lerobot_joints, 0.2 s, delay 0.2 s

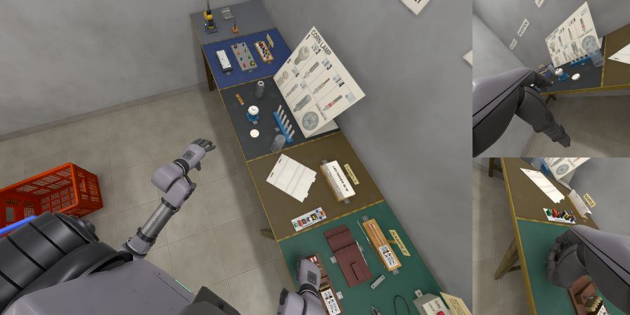R joints -42 3 110 5 -30 -8, 216 -277 4, 2 -3 -100, 99 10 2, 0, tips 16 41 108, 21 50 110, 5 44 73, -11 40 66, -27 38 59. L joints -29 6 124 1 -38 5, 380 290 160, 34 0 -94, -94 0 -34, 96, tips 15 12 123, 26 -105 124, 5 -106 125, -16 -106 122, -40 -102 103. Torso joints 597. Base. Camera 208 29 885, 31 19 -93, 52 -85 0
{"right_j1.pos": -41.6, "right_j2.pos": 2.6, "right_j3.pos": 110.0, "right_j4.pos": 5.4, "right_j5.pos": -30.4, "right_j6.pos": -7.8, "right_grip.pos": 0, "right_thumb_x.pos": 15.6, "right_thumb_y.pos": 40.6, "right_thumb_z.pos": 108.1, "right_index_x.pos": 21.1, "right_index_y.pos": 50.2, "right_index_z.pos": 109.6, "right_middle_x.pos": 5.0, "right_middle_y.pos": 43.7, "right_middle_z.pos": 73.5, "right_ring_x.pos": -11.3, "right_ring_y.pos": 40.3, "right_ring_z.pos": 65.7, "right_little_x.pos": -27.1, "right_little_y.pos": 38.0, "right_little_z.pos": 59.2, "left_j1.pos": -28.8, "left_j2.pos": 5.8, "left_j3.pos": 124.0, "left_j4.pos": 0.7, "left_j5.pos": -38.1, "left_j6.pos": 5.1, "left_grip.pos": 100, "left_thumb_x.pos": 15.1, "left_thumb_y.pos": 12.0, "left_thumb_z.pos": 123.1, "left_index_x.pos": 25.9, "left_index_y.pos": -105.5, "left_index_z.pos": 124.4, "left_middle_x.pos": 5.0, "left_middle_y.pos": -106.2, "left_middle_z.pos": 125.3, "left_ring_x.pos": -16.1, "left_ring_y.pos": -106.4, "left_ring_z.pos": 121.7, "left_little_x.pos": -39.7, "left_little_y.pos": -102.0, "left_little_z.pos": 103.2, "t1.pos": 597.4, "forward.pos": 0.0, "left.pos": 0.0, "turn_left.pos": 0.0}

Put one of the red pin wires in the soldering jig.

{"right_j1.pos": -43.4, "right_j2.pos": 2.2, "right_j3.pos": 114.7, "right_j4.pos": 4.9, "right_j5.pos": -33.5, "right_j6.pos": -7.4, "right_grip.pos": 0, "right_thumb_x.pos": 15.5, "right_thumb_y.pos": 42.6, "right_thumb_z.pos": 107.1, "right_index_x.pos": 21.1, "right_index_y.pos": 47.2, "right_index_z.pos": 107.6, "right_middle_x.pos": 5.0, "right_middle_y.pos": 43.5, "right_middle_z.pos": 68.2, "right_ring_x.pos": -11.4, "right_ring_y.pos": 40.3, "right_ring_z.pos": 60.4, "right_little_x.pos": -27.1, "right_little_y.pos": 38.0, "right_little_z.pos": 56.2, "left_j1.pos": -28.8, "left_j2.pos": 5.8, "left_j3.pos": 124.0, "left_j4.pos": 0.7, "left_j5.pos": -38.1, "left_j6.pos": 5.1, "left_grip.pos": 100, "left_thumb_x.pos": 15.0, "left_thumb_y.pos": 11.9, "left_thumb_z.pos": 123.1, "left_index_x.pos": 25.9, "left_index_y.pos": -105.4, "left_index_z.pos": 124.4, "left_middle_x.pos": 5.0, "left_middle_y.pos": -106.2, "left_middle_z.pos": 125.3, "left_ring_x.pos": -16.1, "left_ring_y.pos": -106.4, "left_ring_z.pos": 121.7, "left_little_x.pos": -39.7, "left_little_y.pos": -102.0, "left_little_z.pos": 103.2, "t1.pos": 597.5, "forward.pos": 0.0, "left.pos": -0.1, "turn_left.pos": 0.0}
